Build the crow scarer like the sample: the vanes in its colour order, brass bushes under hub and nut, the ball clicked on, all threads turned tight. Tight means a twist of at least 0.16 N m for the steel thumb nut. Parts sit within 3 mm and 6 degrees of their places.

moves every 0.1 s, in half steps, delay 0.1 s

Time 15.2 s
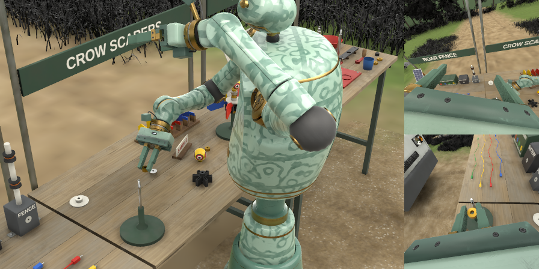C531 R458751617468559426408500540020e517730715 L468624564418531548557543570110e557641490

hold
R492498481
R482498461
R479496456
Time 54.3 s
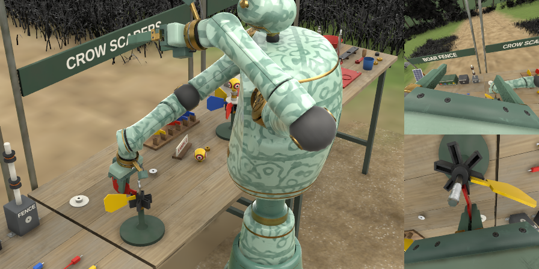C531 R439774620481597515441501419005e492714670 L468624564418531548557543570110e557641490

R490498486500470500500
R490496480500466500500
R491498478500464500500
R492498479500464500500
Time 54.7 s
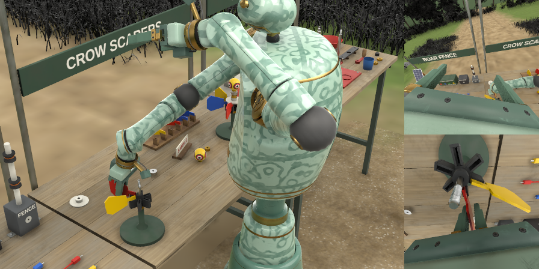C531 R437774617479597511459501409013e492713669 L468624564418531548557543570110e557641490

R492498479500466500500
R494498479500466500500
R498498478500464500500
R500500477498464501500
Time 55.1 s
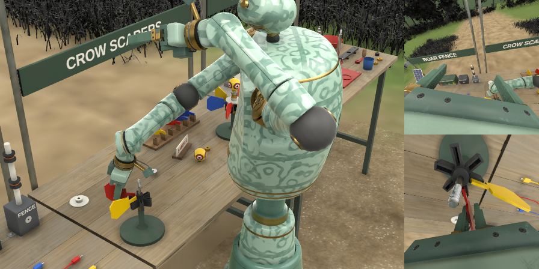C531 R436774611477597504489501401013e491711667 L468624564418531548557543570110e557641490

R500500477498466501500
R502498479500466500500
R504498478500466500500
R506500477500464500500
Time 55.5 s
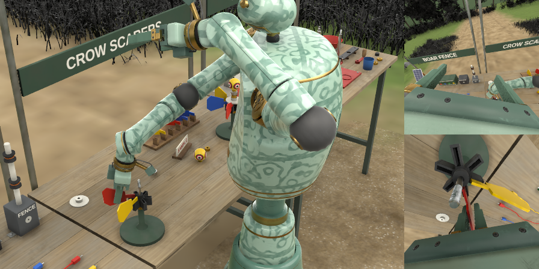C531 R436774606477597497516501401013e491711666 L468624564418531548557543570110e557641490

R506500479501464502500e496494499
R506498479498464501500
R507498481498468501500
R505498488500480500500
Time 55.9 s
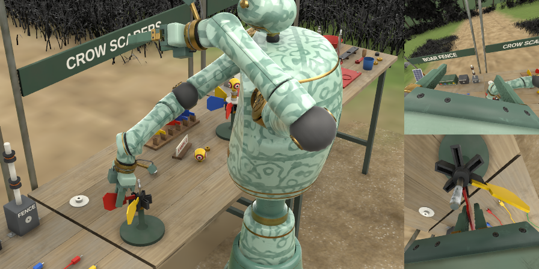C531 R437774602478597491539501408013e490710665 L468624564418531548557543570110e557641490

R503500495
hold
hold
R507474504500500500517
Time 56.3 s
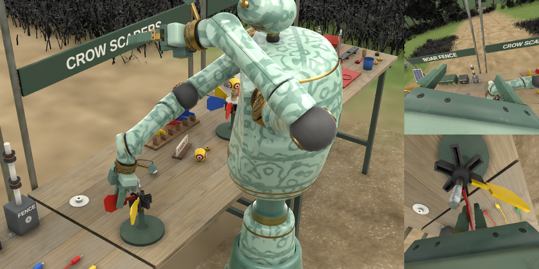C531 R437774601478597490544501410013e491710665 L468624564418531548557543570110e557641490

R512446507
R516430512500502500500
R521422521500504500500
R522426548499510498500
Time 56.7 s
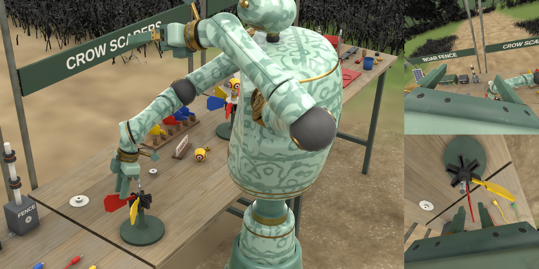C531 R440762603478597490543501410030e489709670 L468624564418531548557543570110e557641490

R521436573499514498500e486486579
R522450589501516498500e491484590
R525462599501518498500
R526474603501518498500
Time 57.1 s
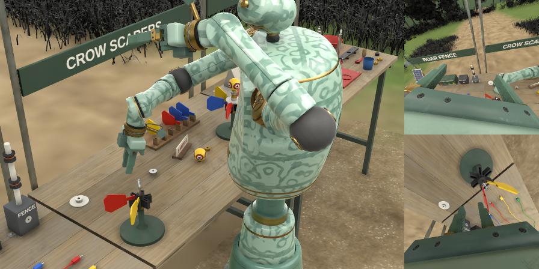C531 R445750619477597492534500406030e486706686 L468624564418531548557543570110e557642490

R524480603501518498500
R523486606501518498500
R523488608499516496500
R525490607499516496500
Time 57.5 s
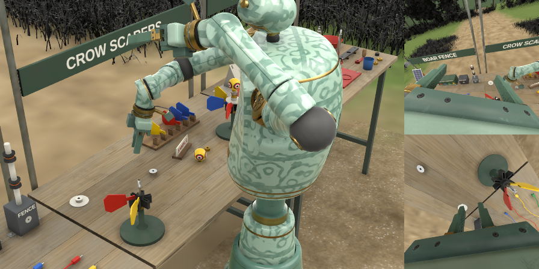C531 R451745644478597495520499402030e491703713 L468624564418531548557543570110e557642490

R525494605501518498500e544490585
R525496605501518498500e548490580
R525498607501518498500e555488582
R525498607501518498500
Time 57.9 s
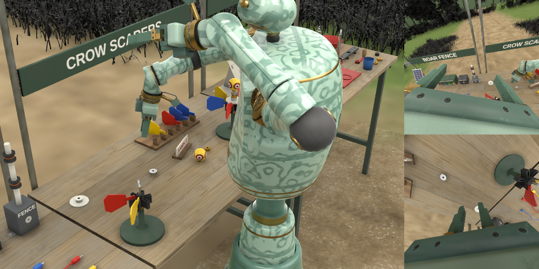C531 R455744664478598497509499400030e499701727 L468624564418531548557543570110e557642490

R525500607501516498500
R523502606499516498500
R524506603499518498500
R523506601501518498500
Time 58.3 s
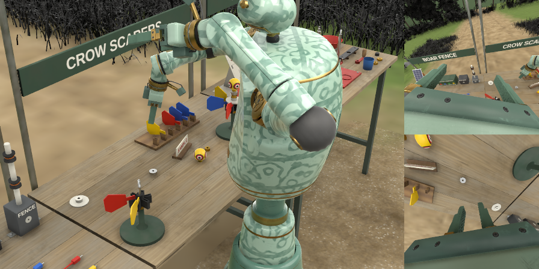C531 R461745687479598499496499400030e513697744 L469624564418531548557543570110e557642490

R523506606501516498500
R523508606499516498500
R524510603499516498500
R523512601499516498500
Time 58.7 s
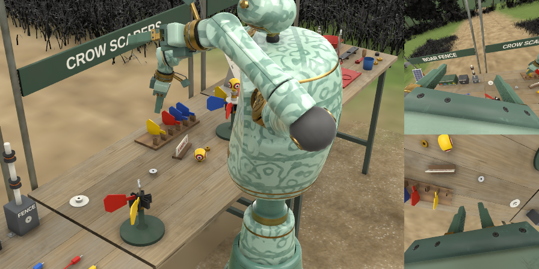C531 R466747713481598502482499402030e534688757 L469624564418531548557543570110e557642490

R523514601502518499500
R522516604502518499500
R522518602499516498500
R522520602499516498500
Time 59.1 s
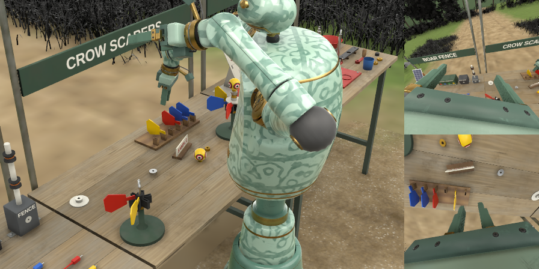C531 R471750733482598504471499404030e543681760 L469624564418531548557543570110e557642490

R523524600500516500500
R522528598500516500500
R520530598499518498500
R520536596501518498500
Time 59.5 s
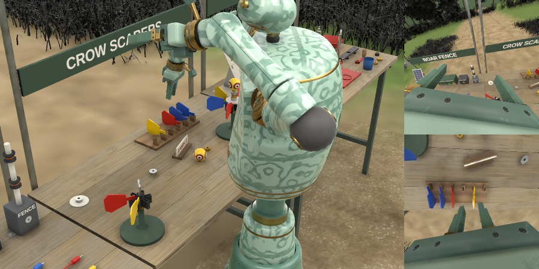C531 R475756756484598506459499409030e551674762 L469624564418531548557543570110e557642490

R521542594501516498500
R520548590500516500500
R518558584500516500500
R514570571502516499500
